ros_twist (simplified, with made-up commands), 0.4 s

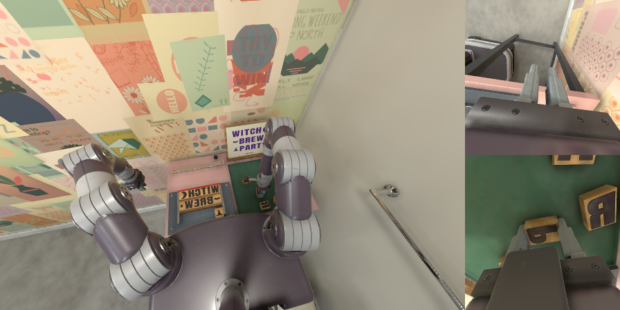R 334 -245 21, -1 -1 -100, -98 18 0, 49. L 468 408 84, 0 0 -100, 100 0 0, 17. Base. Head -12 54. Camera 15 -14 900, 57 -12 -81, -20 -98 0

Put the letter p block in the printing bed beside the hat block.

right_twist: {linear: {x: 0.001, y: 0.006, z: 0.058}, angular: {x: 0.00, y: 0.00, z: 0.00}}
right_gripper: {position: 0.039}
left_twist: {linear: {x: 0.000, y: 0.000, z: 0.000}, angular: {x: 0.00, y: 0.00, z: 0.00}}
left_gripper: {position: 0.017}
cmd_vel: {linear: {x: 0.000, y: 0.000}, angular: {z: 0.000}}
head: {pan: 0.00, tilt: 0.00}
